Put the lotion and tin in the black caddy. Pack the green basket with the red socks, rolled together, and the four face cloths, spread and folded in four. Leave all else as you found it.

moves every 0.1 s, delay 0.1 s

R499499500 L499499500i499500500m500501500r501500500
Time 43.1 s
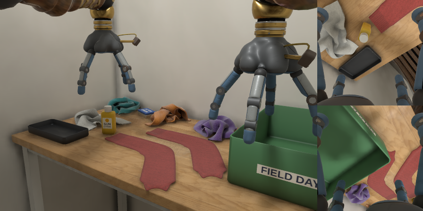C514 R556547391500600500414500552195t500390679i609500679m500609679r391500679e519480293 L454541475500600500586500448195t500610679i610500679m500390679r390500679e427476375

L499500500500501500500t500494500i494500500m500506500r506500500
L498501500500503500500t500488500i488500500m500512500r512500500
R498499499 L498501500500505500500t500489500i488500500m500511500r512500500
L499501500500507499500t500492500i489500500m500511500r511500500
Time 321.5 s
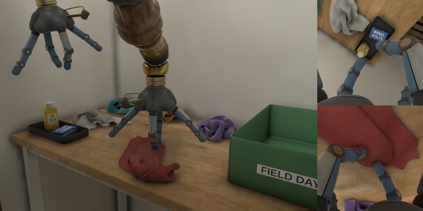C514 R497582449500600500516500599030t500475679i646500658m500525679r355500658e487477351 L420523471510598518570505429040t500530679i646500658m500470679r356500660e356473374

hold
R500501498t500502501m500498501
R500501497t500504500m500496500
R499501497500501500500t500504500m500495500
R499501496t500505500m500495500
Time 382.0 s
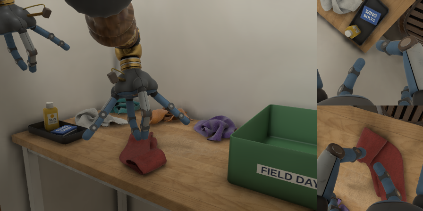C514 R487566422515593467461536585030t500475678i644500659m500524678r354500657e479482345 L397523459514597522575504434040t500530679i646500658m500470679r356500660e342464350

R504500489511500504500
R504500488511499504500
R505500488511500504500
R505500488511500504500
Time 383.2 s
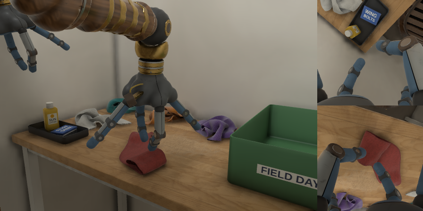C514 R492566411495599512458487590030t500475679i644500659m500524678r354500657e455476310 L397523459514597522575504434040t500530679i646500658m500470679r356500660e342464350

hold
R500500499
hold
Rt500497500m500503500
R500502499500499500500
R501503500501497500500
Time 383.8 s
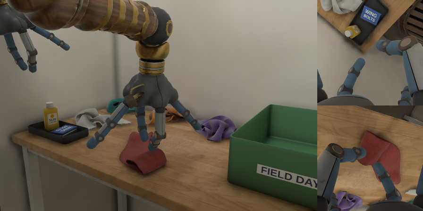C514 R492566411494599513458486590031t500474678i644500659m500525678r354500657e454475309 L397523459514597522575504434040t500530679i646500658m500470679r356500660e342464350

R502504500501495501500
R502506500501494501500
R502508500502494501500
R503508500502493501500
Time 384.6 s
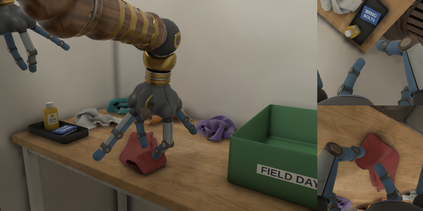C514 R494572411489598515443482580035t500472679i644500659m500527678r354500657e458476310 L397523459514597522575504434040t500530679i646500658m500470679r356500660e342464350

R502510500502494501500
R502511499501495501500
R501512499
R500512500
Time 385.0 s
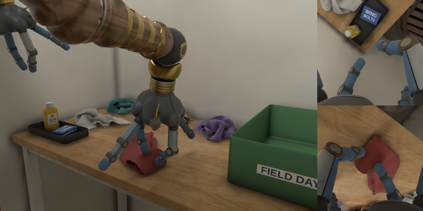C514 R495577411486598516435479573035t500472679i644500659m500527678r354500657e461477311 L397523459514597522575504434040t500530679i646500658m500470679r356500660e342464350

R500511500
R500507499
R500504499
hold
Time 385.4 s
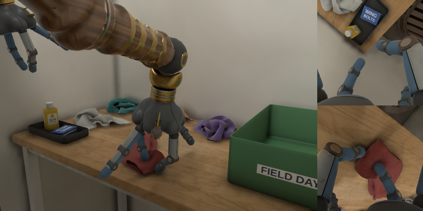C514 R495581411486598516435479573035t500472679i644500659m500527678r354500657e462478313 L397523459514597522575504434040t500530679i646500658m500470679r356500660e342464350

Rm500501501
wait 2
Ri502500498
R499500500t500504500m500495500
R498501501
R498501502t500504500m500495500
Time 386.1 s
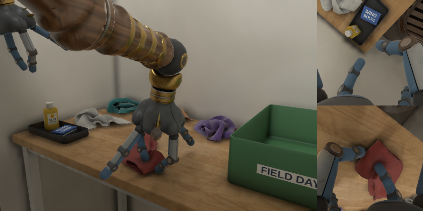C514 R495581412486598516435479573034t500473678i643500660m500527679r354500657e462478313 L397523459514597522575504434040t500530679i646500658m500470679r356500660e342464350

R498501502t500504500m500495500
R498501501500499500500t500504500m500495500
R499502501t500504500m500495500
R499502502t500504500m500495500
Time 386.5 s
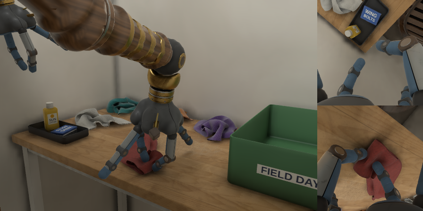C514 R494582413486598516435479573023t500478679i643500660m500521679r354500657e462478313 L397523459514597522575504434040t500530679i646500658m500470679r356500660e342464350

R498502502t500504500m501500500
R498503501t500505500
R498503501t500505500m500503501
R498502501t500505500
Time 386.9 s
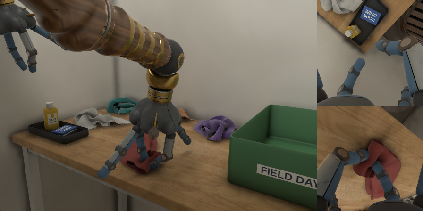C514 R493582414486598516435478573013t500484679i643500660m500517678r354500657e462478313 L397523459514597522575504434040t500530679i646500658m500470679r356500660e342464350

R498502501t500505500
Rt500505500
Rt500506500
Rt500507499
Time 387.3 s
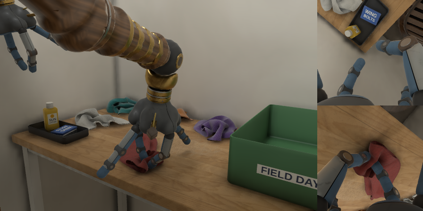C514 R492582414486598516435478573008t500488680i643500660m500516677r354500657e462478314 L397523458514597522575504434040t500530679i646500658m500470679r356500660e342464350

Rt500508500
Rt500510498m500497499
Rt500515490i499500500m500483491r504500504
Rt500522483i496500503m500471482r507500506
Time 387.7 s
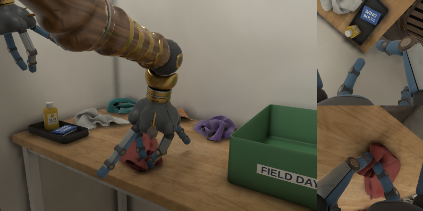C514 R492582414486598516435478573005t500493681i643500660m500518678r354500657e462478314 L397523458514597522575504434040t500530679i646500658m500470679r356500660e342464350

Rt500524481i493500506m500467479r507500506
Ri494500504m500470480r508500506
Ri495500503r508500506
Ri496500503r508500506
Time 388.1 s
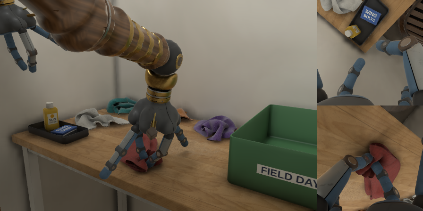C514 R492582414486598516435478573001t500494680i634500668m500515677r362500664e463478314 L397523459514597522575504434040t500530679i646500658m500470679r356500660e342464350

Ri492500505r508500505
Ri493500504r508500505
R500501500499501499500i497500502r506500504
R500500501498501498500i497500501r507500504
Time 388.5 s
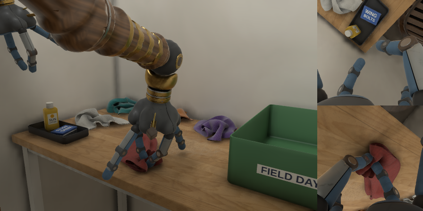C514 R492582414486598516435478573001t500494680i626500673m500515677r372500671e463478314 L397523459514597522575504434040t500530679i646500658m500470679r356500660e342464350

R500498501497502498500r504500502
R499496502497503497500
R499495503496504497500i496500502r502500501
R499493504495504497500i494500503r503500501
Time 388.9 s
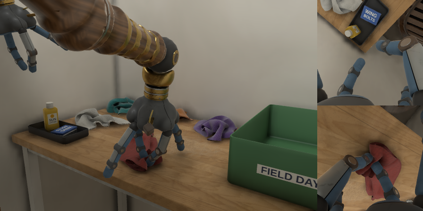C514 R492581415489599513437483575001t500494680i622500674m500515677r378500675e463478314 L397523459514597522575504434040t500530679i646500658m500470679r356500660e342464350

R498493504495504496500
R498493503495504496500r503500501
R499493504495504496500i498500501r504500501
R499492504494503496500
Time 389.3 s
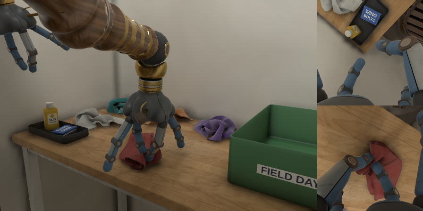C514 R492578416495600506441492580001t500494680i617500677m500515676r381500676e464479317 L397523459514597522575504434040t500530679i646500658m500470679r356500660e342464350

R498493503494503497500
R498493504495504497500
R499494505495504496500
R498495506494504497500
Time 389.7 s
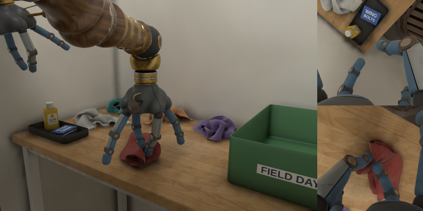C514 R491575418501600498446502584001t500494680i616500677m500514676r385500677e466480321 L397523459514597522575504434040t500530679i646500658m500470679r356500660e342464350

R497495507494504497500
R498495507494504497500
R498495507494504498500
R498495507494504498500
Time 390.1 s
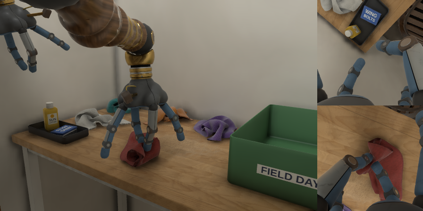C514 R490572421506599489451513587001t500494680i616500677m500514676r385500677e470481328 L397523459514597522575504434040t500530679i646500658m500470679r356500660e342464350

R498495508495504497500
R498495508495504497500
R497496507494504498500
R498496507494504498500
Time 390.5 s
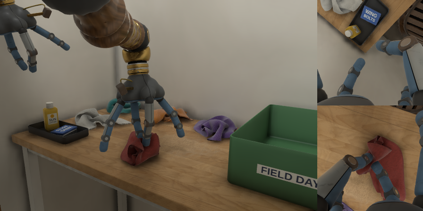C514 R489570424509598480458522588001t500494680i616500677m500514676r385500677e475482336 L397523459514597522575504434040t500530679i646500658m500470679r356500660e342464350

R498496508494504498500
R498497507494504498500
R498499507494504498500
R498500507494504498500
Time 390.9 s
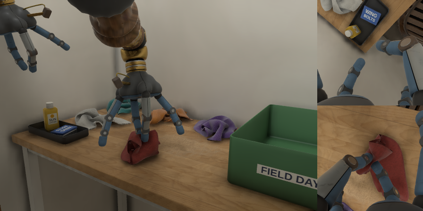C514 R488569428512595470465532588001t500494680i616500677m500514676r385500677e481482346 L397523459514597522575504434040t500530679i646500658m500470679r356500660e342464350

R498501507494504499500
R498501507495504499500
R498500507495504498500
R498500507494504498500
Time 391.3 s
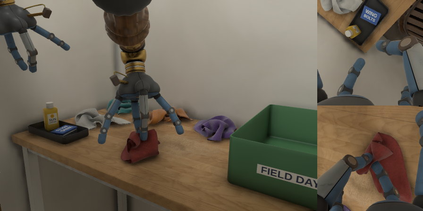C514 R488569431512591461471541587001t500494680i616500677m500514676r385500677e486480357 L397523459514597522575504434040t500530679i646500658m500470679r356500660e342464350

R498500507494504499500
R498500507494504499500
R498501507495504499500
R499503506495505499500
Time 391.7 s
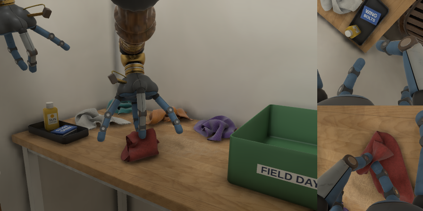C514 R487570434513587453477549584000t500494680i616500677m501514676r385500677e490477369 L397523459514597522575504434040t500530679i646500658m500470679r356500660e342464350

R500505505495505500500
R500506505496506500500
R500507504496506500500
R499507503496505500500
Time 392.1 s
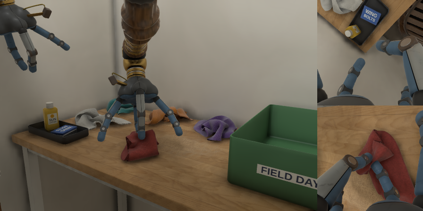C514 R486572437510582444485557581000t500494680i616500677m501514676r385500677e491473381 L397523459514597522575504434040t500530679i646500658m500470679r356500660e342464350

R499506504496505499500
R500506504496505499500
R500505503497504500500
R500503501498503500500
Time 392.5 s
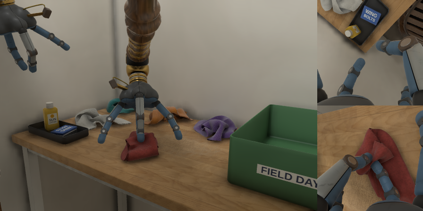C514 R486575439506578438493563577000t500494680i616500677m501514676r385500677e490467394 L397523459514597522575504434040t500530679i646500658m500470679r356500660e342464350

R500501500500502500500
hold
hold
hold
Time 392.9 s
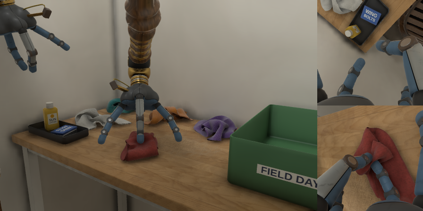C514 R485576439505577436495564577000t500494680i616500677m501514676r385500677e490465397 L397523459514597522575504434040t500530679i646500658m500470679r356500660e342464350

hold
R500499500t500521485i503500498m499476485r496500499
Rt500507493i515500492m499488494r484500492
R500500500t500493497i522500487m499501501r474500484
